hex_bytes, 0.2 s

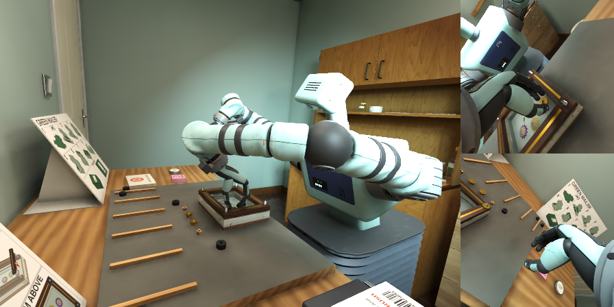R -77 156 843, 0 100 0, -90 -1 -43, 28, tips 13 19 104, 20 59 105, 5 60 105. L 25 249 568, 1 100 0, -96 0 -30, 16, tips 13 -24 104, 20 -53 106, 5 -52 105. Base. Camera 1131, 1 19 98, 100 -5 0

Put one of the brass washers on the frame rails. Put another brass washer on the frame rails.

800800800800800800A70800800800800800800800800800800800800800800800E848017E880080282C7F6800821801800800800
